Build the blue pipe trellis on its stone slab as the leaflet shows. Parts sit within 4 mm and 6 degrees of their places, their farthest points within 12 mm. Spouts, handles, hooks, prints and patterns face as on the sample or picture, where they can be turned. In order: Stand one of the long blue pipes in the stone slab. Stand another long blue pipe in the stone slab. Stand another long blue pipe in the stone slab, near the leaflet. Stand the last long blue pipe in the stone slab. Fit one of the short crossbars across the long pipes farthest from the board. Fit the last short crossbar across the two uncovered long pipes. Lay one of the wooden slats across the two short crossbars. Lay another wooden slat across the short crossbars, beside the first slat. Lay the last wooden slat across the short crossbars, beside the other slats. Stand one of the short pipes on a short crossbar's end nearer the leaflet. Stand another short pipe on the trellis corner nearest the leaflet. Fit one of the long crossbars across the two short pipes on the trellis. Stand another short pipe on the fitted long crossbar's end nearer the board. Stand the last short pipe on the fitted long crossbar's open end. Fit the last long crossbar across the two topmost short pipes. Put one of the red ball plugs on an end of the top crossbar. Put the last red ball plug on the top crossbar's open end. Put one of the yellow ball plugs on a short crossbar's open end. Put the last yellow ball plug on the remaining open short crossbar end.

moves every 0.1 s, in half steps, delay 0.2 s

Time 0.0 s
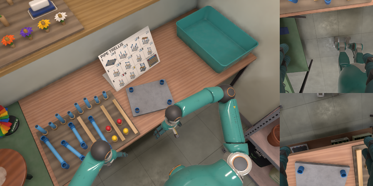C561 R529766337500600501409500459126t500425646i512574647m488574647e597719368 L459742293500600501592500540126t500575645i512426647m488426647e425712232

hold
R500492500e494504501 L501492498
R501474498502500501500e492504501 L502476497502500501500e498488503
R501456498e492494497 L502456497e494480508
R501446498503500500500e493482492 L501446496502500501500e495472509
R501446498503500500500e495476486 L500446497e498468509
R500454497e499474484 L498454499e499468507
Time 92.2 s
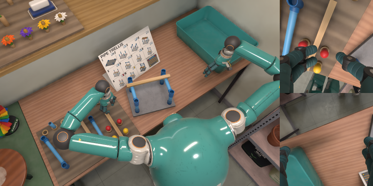C561 R606749423500600501404500473126t500425646i512574647m488574647e667708381 L444776375500600499565501576033t500526645i512476647m488476646e410713307

L496572495502526501500
L498556499502520501500
L500538500500514500500
L500520500
L500506500500502500500
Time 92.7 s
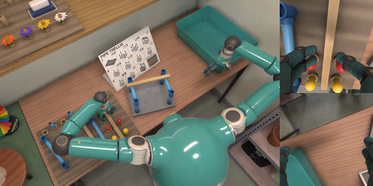C561 R606749423500600501404500473126t500425646i512574647m488574647e667708381 L441794372500600500582500557033t500526645i512476647m488476646e409718307

hold
hold
L504518505501500498500e499504506
L508536509e498508515
L507546508e497518517
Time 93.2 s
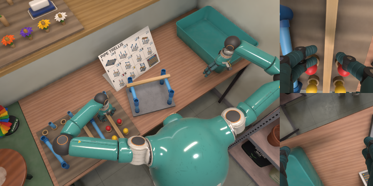C561 R606749423500600501404500473126t500425646i512574647m488574647e667708381 L441797373500600500583500555033t500526645i512476647m488476646e409719308

L502544505
L501544498500500500500
L500526500
hold
L500504500
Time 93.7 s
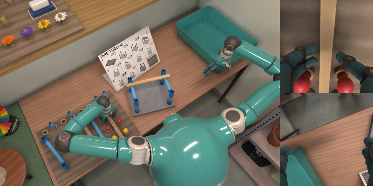C561 R606749423500600501404500473126t500425646i512574647m488574647e667708381 L442808374501600501583499555033t500526645i512476647m488476646e409723311

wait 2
Lt500496500i500504500m500503500
Lt500495500i500505500m500504500
Lt500495500m500504500
Lt500495500i500505500m500504500
Lt500495500i500505500m500504500
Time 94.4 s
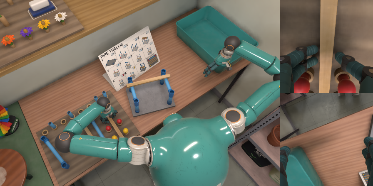C561 R606749423500600501404500473126t500425646i512574647m488574647e667708381 L442808374501600501583499555026t500522645i512479647m488479646e409724311

Lm500504500
Lt500490496i500507497m500507498
Lt500480491i500515494m500514495
Lt500478489i500517493m500516494
Lt500481491i500516494m500514494
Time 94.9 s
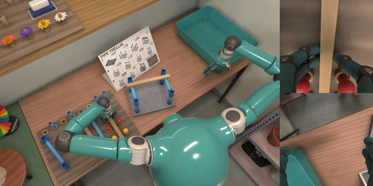C561 R606749423500600501404500473126t500425646i512574647m488574647e667708381 L442808374501600501583499555018t500517645i512483646m488482646e409723311

Lt500481492i500517494m500515494
hold
hold
L500488500
L500474500t500482492i500516494
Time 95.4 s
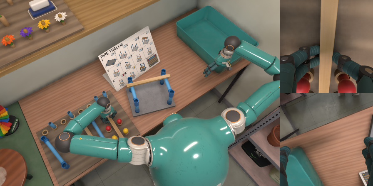C561 R606749423500600501404500473126t500425646i512574647m488574647e667708381 L442808374501600501583499555017t500517645i512483646m488483646e409724311

L499462502i500515494m500514495
L500456500500498500500
L500444500500490500500t500483493
L500430500500480500500
L500414500500472500500
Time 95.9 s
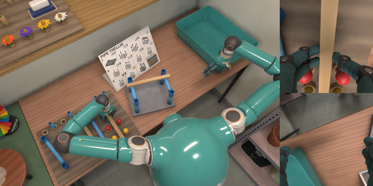C561 R606749423500600501404500473126t500425646i512574647m488574647e667708381 L442798374500600501582499558017t500517645i512483646m488483646e409719309

L502400501498470499500
L503394504498468499500
L504398505500466500500
L520414514500464500500
L538432526500464500500e504492546
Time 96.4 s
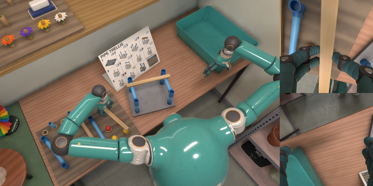C561 R606749423500600501404500473126t500425646i512574647m488574647e667708381 L443771374500600501562499578017t500517645i512483646m488483646e411711306

L562460542500466500500e509500578
L579482551498466499500
L587498558498466499500
L588496559502466501500
L589500557500466500500
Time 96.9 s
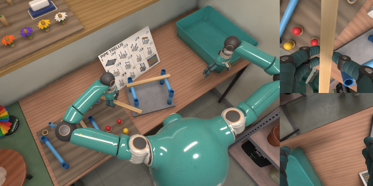C561 R606749423500600501404500473126t500425646i512574647m488574647e667708381 L460761385500600501533499594017t500517645i512483646m488483646e414712326

L589502557500466500500
L587502558500468500500
L587500558500468500500e559494583
L588502556502466501500e565494580
L586504555502466501500e567498572
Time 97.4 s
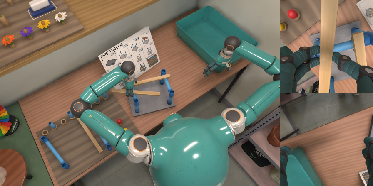C561 R606749423500600501404500473126t500425646i512574647m488574647e667708381 L484761401500600499503501600017t500517645i512483646m488483646e427714353

L568514545501470498500
L549516535503476499500
L532522520500482500500
L519518511501488498500
L509510505503494499500
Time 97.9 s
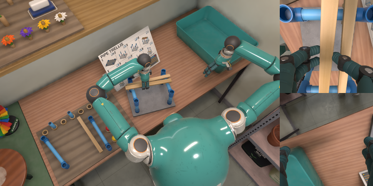C561 R606749423500600501404500473126t500425646i512574647m488574647e667708381 L501765411500600499478501597017t500517645i512483646m488483646e441715368

hold
hold
L501512498496498495500
L502524497491498492500
L500526500492500493500
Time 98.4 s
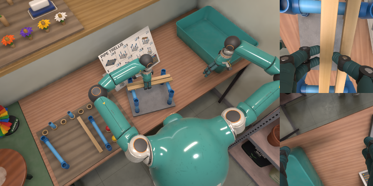C561 R606749423500600501404500473126t500425646i512574647m488574647e667708381 L502767412501600499474501597017t500517645i512483646m488483646e442716368

L501520503
L501516503
L500514500
hold
hold
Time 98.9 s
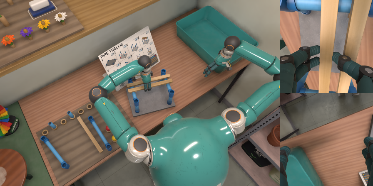C561 R606749423500600501404500473126t500425646i512574647m488574647e667708381 L503773412504600496474505597017t500517645i512483646m488483646e441720369

hold
Lt500499500i500494500m500494500
Lt500499500i500490500m500489500
Lt500499500i500488499m500488499
Li500490499
Lt500501500i500500501m500501500
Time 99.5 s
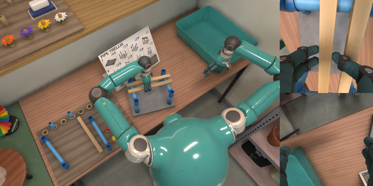C561 R606749423500600501404500473126t500425646i512574647m488574647e667708381 L502773412504600496474505597023t500517645i512476646m488476646e441720368

Li500505501m500505501
Li500507501m500506501
hold
Li500502500
hold
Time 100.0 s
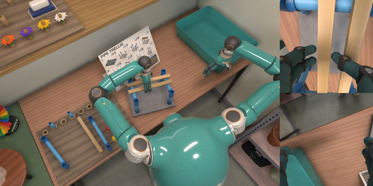C561 R606749423500600501404500473126t500425646i512574647m488574647e667708381 L502773412504600496474505597024t500517645i512476647m488476646e441720368

hold
L503498499516500504500
L510494499530500508500
L530492501535500511500
L544494507534500510500
L533496511520500505500
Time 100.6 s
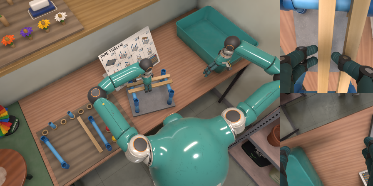C561 R606749423500600501404500473126t500425646i512574647m488574647e667708381 L504772412500599510474490596023t500517645i512477647m488477646e441718368

L511498513
L497500510
hold
hold
hold
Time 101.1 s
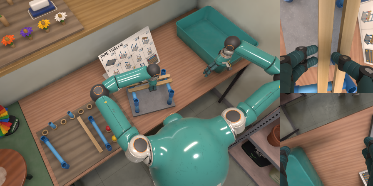C561 R606749423500600501404500473126t500425646i512574647m488574647e667708381 L509771415497597523475477594023t500517645i512477647m488477646e443717370

L501488498494500499500t500508501i500498500m500498500
L501472498488500498500
L502458501480500495500
L496454500474502492500t500503500
L477458487482510495500
